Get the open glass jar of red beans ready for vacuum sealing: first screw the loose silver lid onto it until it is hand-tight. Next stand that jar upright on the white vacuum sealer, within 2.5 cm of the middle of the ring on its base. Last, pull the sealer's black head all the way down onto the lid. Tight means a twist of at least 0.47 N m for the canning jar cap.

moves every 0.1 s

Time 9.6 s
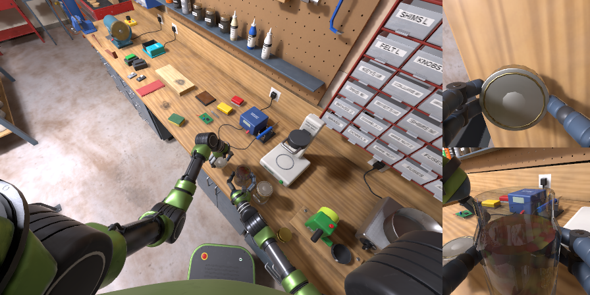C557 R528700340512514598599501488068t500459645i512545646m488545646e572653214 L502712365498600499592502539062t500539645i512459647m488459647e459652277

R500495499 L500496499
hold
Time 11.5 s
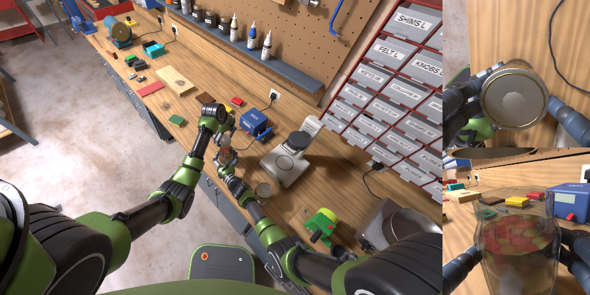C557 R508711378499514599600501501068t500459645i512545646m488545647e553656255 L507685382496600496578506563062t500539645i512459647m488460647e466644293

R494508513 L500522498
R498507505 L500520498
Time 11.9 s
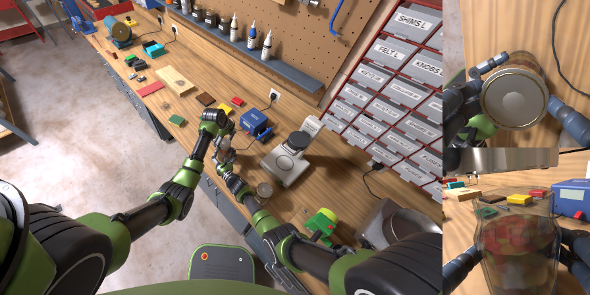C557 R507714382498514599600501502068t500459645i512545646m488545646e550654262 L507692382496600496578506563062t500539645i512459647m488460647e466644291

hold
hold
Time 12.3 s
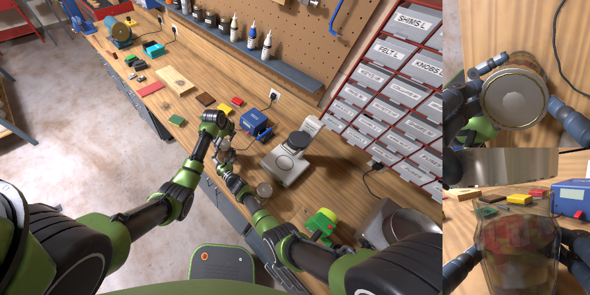C557 R507714382498514599600501502068t500459645i512545646m488545646e550654262 L507693382496600496578506563062t500539645i512459647m488460647e466644291

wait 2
L501498499
hold
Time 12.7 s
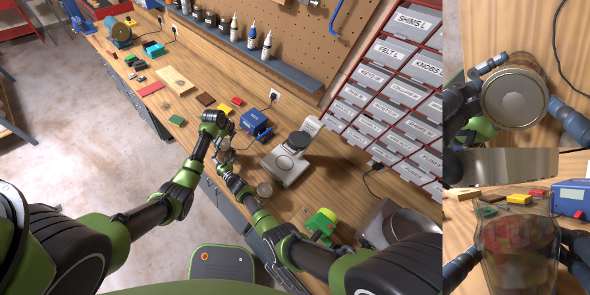C557 R507714382498514599600501502068t500459645i512545646m488545646e550654262 L507693382496600497578506563062t500539645i512459647m488460647e466644291

hold
hold
L501500499
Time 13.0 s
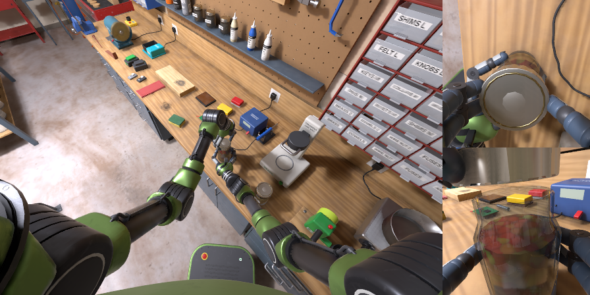C557 R507714382498514599600501502068t500459645i512545646m488545646e550654262 L507693382496600497578506563062t500539645i512459647m488460647e466644292

L502502499
L503505500
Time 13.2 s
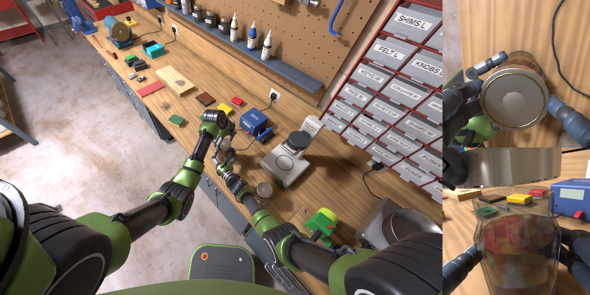C557 R507714382498514599600501502068t500459645i512545646m488545646e550654262 L507693382496600497578506563062t500539645i512459647m488460647e466644292

L503508500
L502511499
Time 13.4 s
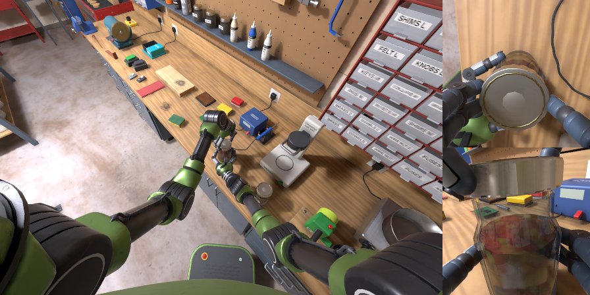C557 R507714382498514599600501502068t500459645i512545646m488545646e550654262 L508695382496600497578506563062t500539645i512459647m488460647e466644292

L501511499
L500510498
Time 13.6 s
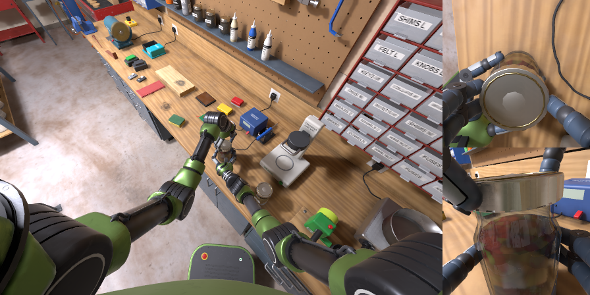C557 R507714382498514599600501502068t500459645i512545646m488545646e550654262 L508697382496600496578506563062t500539645i512459647m488460647e466644292

L500508498
hold
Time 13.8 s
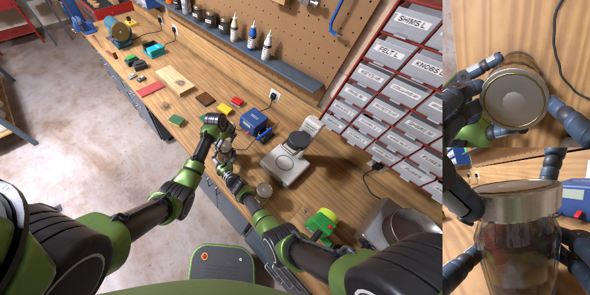C557 R507714382498514599600501502068t500460645i512545646m488545646e550654262 L508698383496600497578505563062t500539644i512459647m488459647e466644292

hold
R499499499
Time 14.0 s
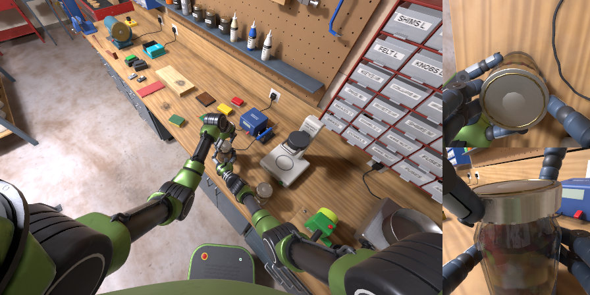C557 R507714382498514599600501502068t500460645i512545646m488545646e550654263 L508698383496600497578505563062t500539644i512459647m488460647e466644292

hold
hold
hold
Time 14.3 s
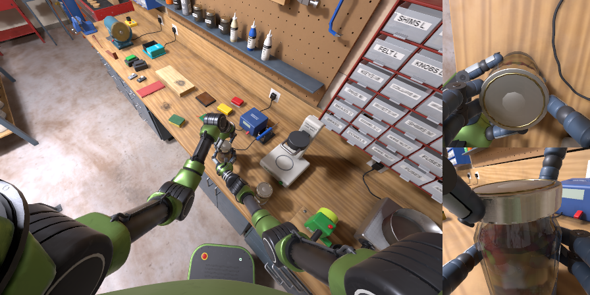C557 R506714382498514599600501502068t500460645i512545646m488545646e550654263 L508698383496600497578505563062t500538644i512459647m488459647e466644292

L500501498499512500500
L500502498499526500500
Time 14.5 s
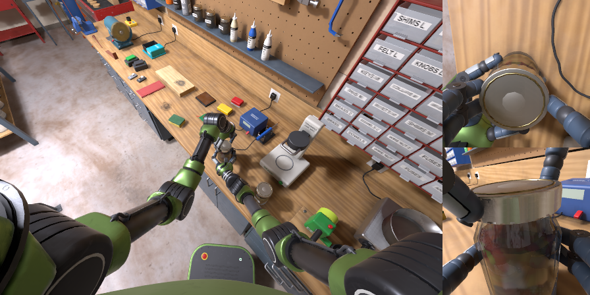C557 R506714382498514599600501502068t500460645i512545646m488545646e550654263 L508698383496600497581505558062t500538644i512459647m488459647e466644292

L500502497499543500500
L500502497499555501500
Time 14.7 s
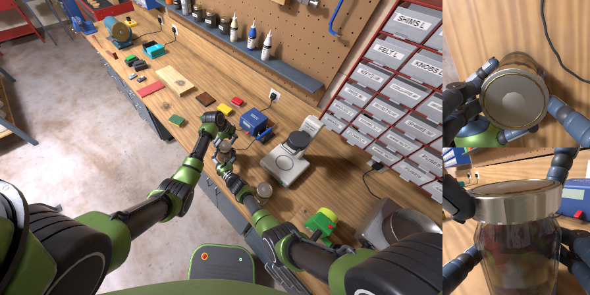C557 R506714382498514599600501502068t500460645i512545646m488545646e550654263 L508698383495600498593505537062t500538644i512459647m488459647e466643294

L500501497499563501500
L499501497499566500500
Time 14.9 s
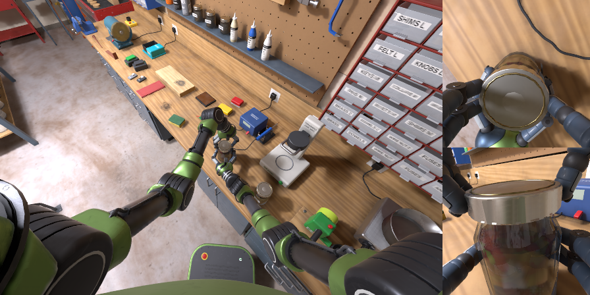C557 R506714382498514599600501502068t500460645i512545646m488545646e550654263 L508698383494600500600506502062t500538644i512459647m488459647e466640298

L499501497499568500500
L499501497499568500500
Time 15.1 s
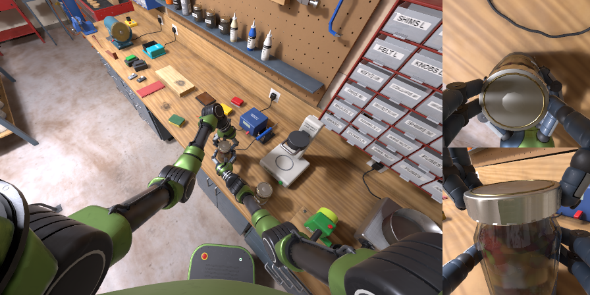C557 R506714382498514599600501501068t500460645i512545646m488545646e550654263 L507698382495600502593505465062t500539644i512459647m488459647e467637303

L499501498500568501500
L498501498500568501500
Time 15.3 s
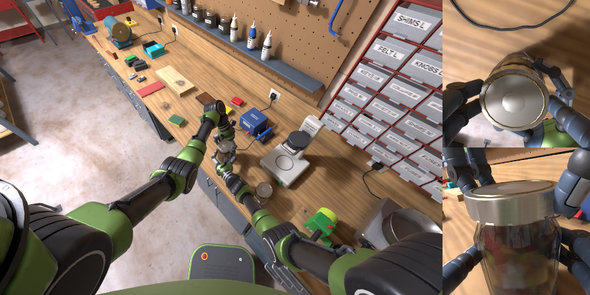C557 R506714382499514599600500501068t500460645i512545646m488545646e550654263 L507698382496600504574506433062t500539644i512459647m488460647e469632309

L498501498500568501500
L498501499500567501500
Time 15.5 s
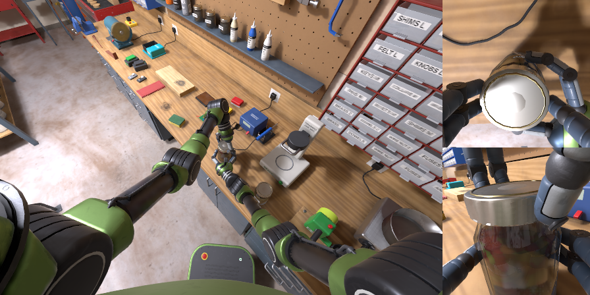C557 R506714382499514599600500501068t500460645i512545646m488545646e550654263 L507698382498600505543506410062t500539644i512459646m488460647e472626314

L499501499500567501500
L499501499500567501500
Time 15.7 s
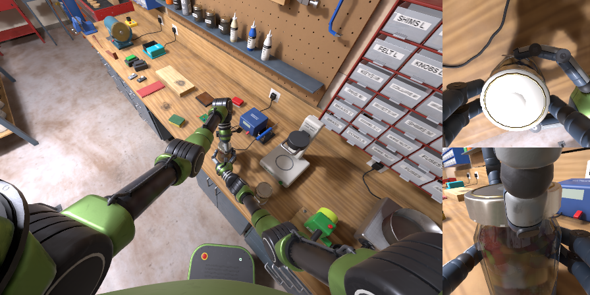C557 R506714383499514599600500501068t500460645i512545646m488545646e550654263 L507698382501600505508505400062t500539644i512460646m488460647e475620318

L499501499500568501500
L499500499501568501500
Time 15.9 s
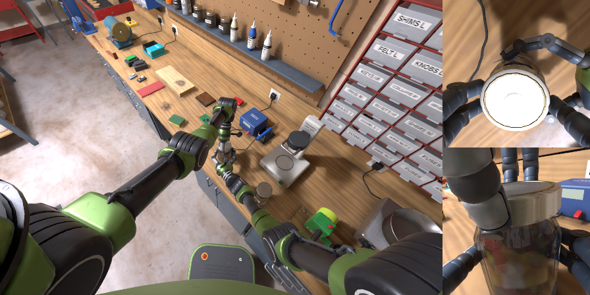C557 R506714382499514599600500501068t500460645i512545646m488545646e550654263 L507699382503600505470505405062t500539644i512460646m488460647e479615320

L499500500501568501500
L499500500502568501500
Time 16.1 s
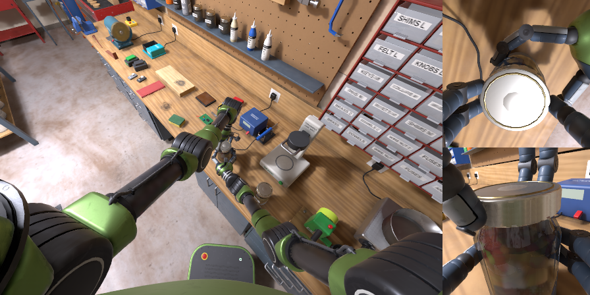C557 R506714382499514599600500501068t500460645i512545646m488545646e550654263 L507698382504600503437505422062t500539644i512460646m488460647e481614319

L500500500502568501500
L500500500502568500500
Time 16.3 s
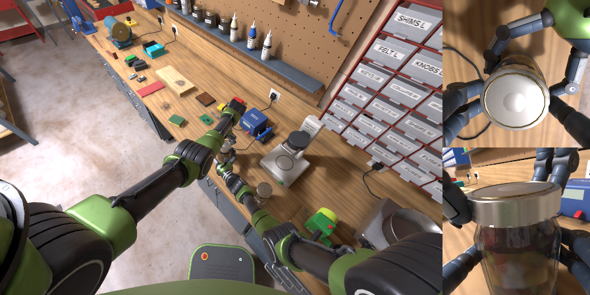C557 R506714382499514599600500501068t500460645i512545646m488545646e550654263 L507699382505600502413505451062t500539644i512460646m488460647e482619315

L500500500501568500500
L501500500501568500500
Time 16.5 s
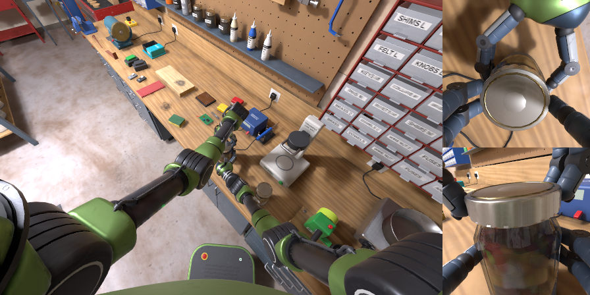C557 R506714382499514599600500501068t500460645i512545646m488545646e550654263 L507699383506600500401506487062t500539644i512460646m488460647e482625310

L501500500501568500500
L501500500502568500500
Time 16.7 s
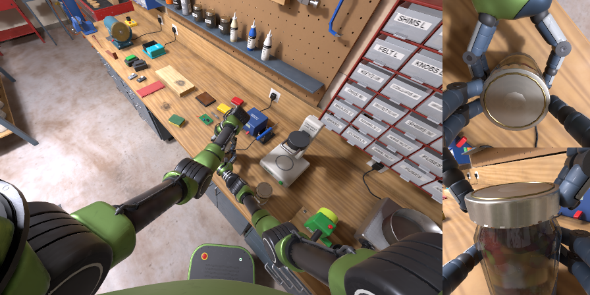C557 R506714382499514599600500501068t500460645i512545646m488545646e550654263 L507699383505600498403505524062t500539644i512460646m488460647e481630305

L501500500501567499500
L501500499501566499500
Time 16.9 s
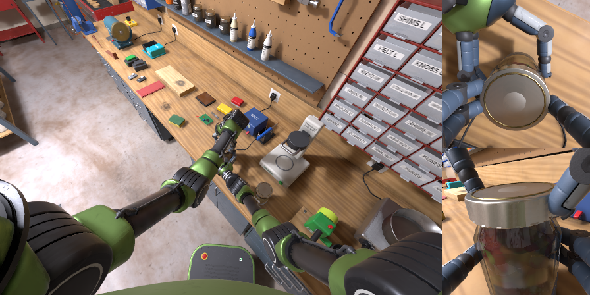C557 R506714382499514599600500501068t500460645i512545646m488545646e550654263 L507699383504600496419505558062t500539644i512459646m488460647e478635300

L501500499501557499500
L501500499501546499500
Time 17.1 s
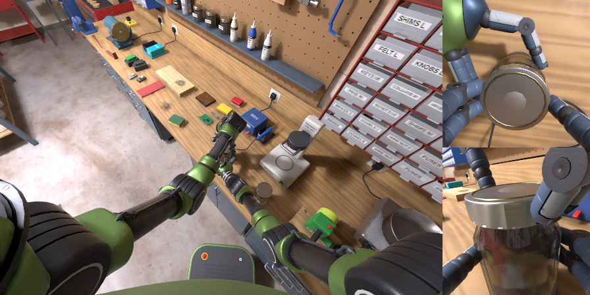C557 R507714382500514599600500500068t500459645i512545646m488545646e550654263 L507699383503600495440505580062t500539644i512459646m488461647e476639296

L501500499501530499500
hold
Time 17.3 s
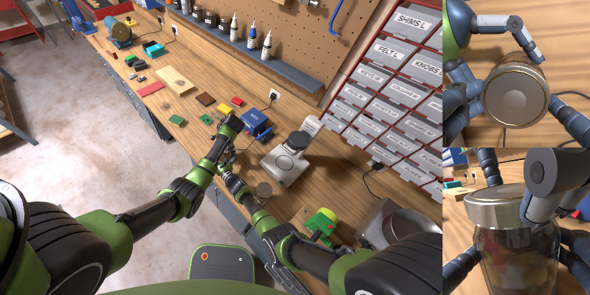C557 R506714382501514599600500499068t500459645i512545646m488545646e550654262 L507699383502600495453505588062t500539644i512459646m488461647e474641294

hold
L499499499
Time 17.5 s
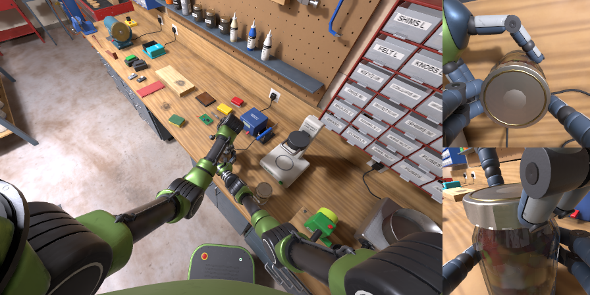C557 R506714382501514599600500499068t500459645i512544646m488544646e550654262 L507699383502600495454505589062t500539644i512458646m488461647e474642293

hold
R499499499501496500500
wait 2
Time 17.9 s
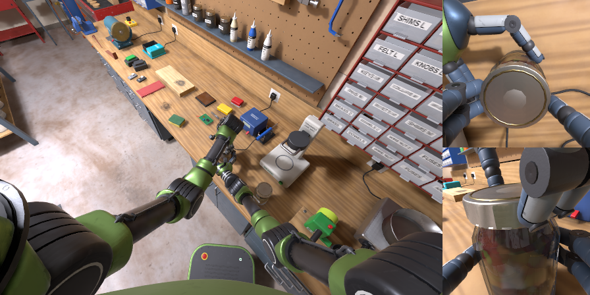C557 R506714382501514599600500499068t500459645i512544646m488544646e550654262 L507699383503600495454505589062t500539644i512458646m488461647e474642293

hold
Lt500483498i500516498m500514498
Lt500501500i500501500m500501500
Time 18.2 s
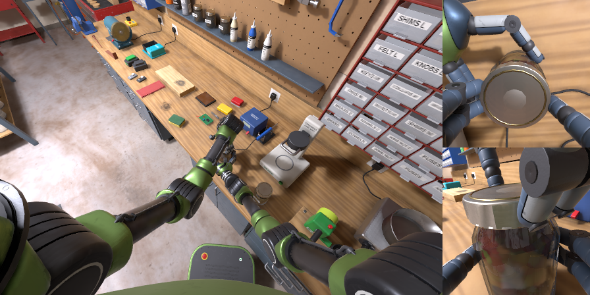C557 R506714382501514599600500499068t500459645i512544646m488544646e550654262 L507699383503600495454505589062t500539644i512458646m488461647e474642293

Lt500501500i500499500m500499500
L499500499500504500500t500502500i500498500m500497500
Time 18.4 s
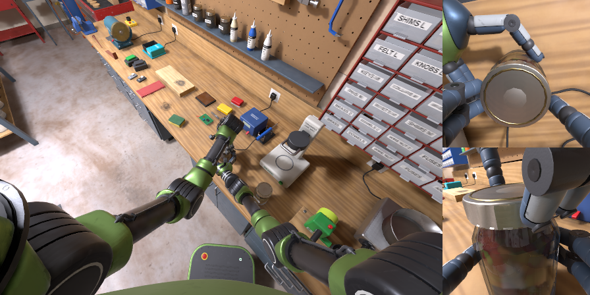C557 R506714382500514599600500500068t500458645i512544646m488544646e550654262 L507699383503600495455505589066t500541644i512457646m488460647e474642293

R500499499 Lt500503500i500497500m500496500
Lt500508500i500493500m500492500
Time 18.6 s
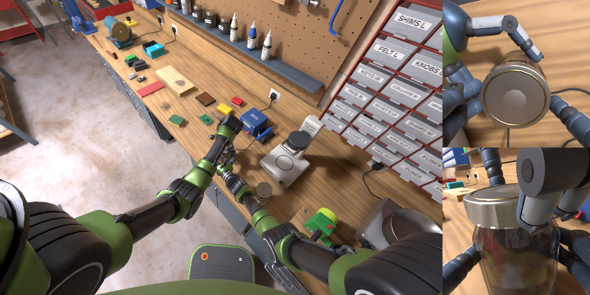C557 R506714382499514599600500501068t500459645i512544646m488544646e550654262 L507699383502600495457505590068t500543645i512455646m488458647e473642293

Lt500508501m500492500
Lt500505501i500498500m500495500
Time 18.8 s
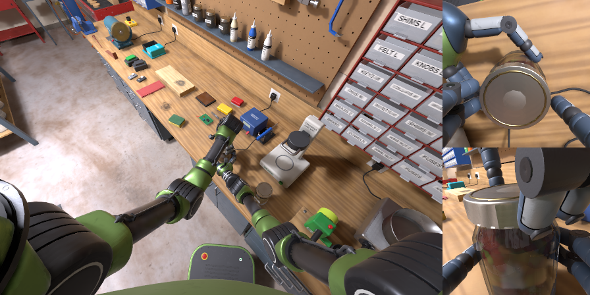C557 R506714382498514599600500502068t500459645i512544646m488544646e550654263 L507699383502600495458505590078t500548645i512451646m488453647e473642293

Lm500499500
hold
L500495498
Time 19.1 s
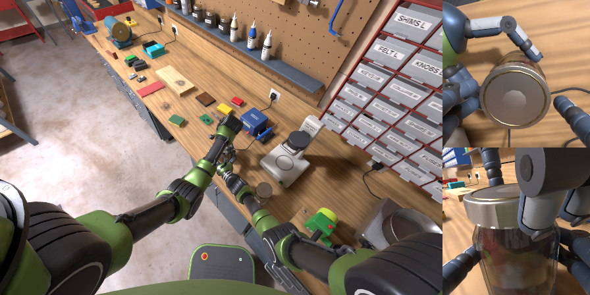C557 R506714382498514599600500502068t500459645i512544646m488544646e550654263 L507699383502600495458505590081t500550645i512451646m488452647e473642293

L500489498
R500498499 L501479498
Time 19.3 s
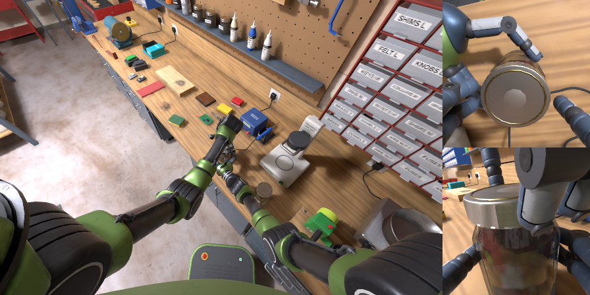C557 R506714382498514599600500502068t500459645i512544646m488544646e550654263 L507698383503600495458505590081t500550645i512451646m488452647e473642293

R500497499 L501467499500499499500
R500491498 L504458501501496497500
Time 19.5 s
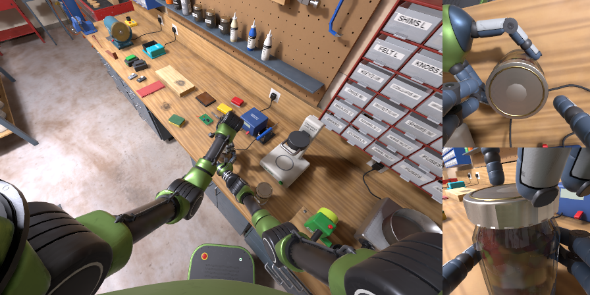C557 R506714382498514599600500502068t500459645i512544646m488544646e550654263 L508693383503600495458505590081t500549645i512451646m488452647e473642293

R499482498500501500500 L508454502502493493500
R500469497500502500500 L513455503503489490500
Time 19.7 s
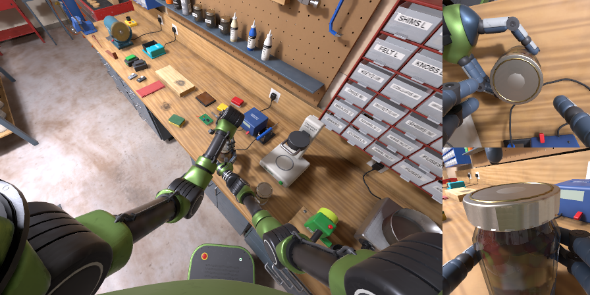C557 R506712382498514599600500502068t500459645i512544646m488544646e551654261 L509686383506600497455506589081t500549645i512451646m488452647e474641293

R503456494500503500500 L518459504504486487500
R514448491501505500500 L520464505505484485500
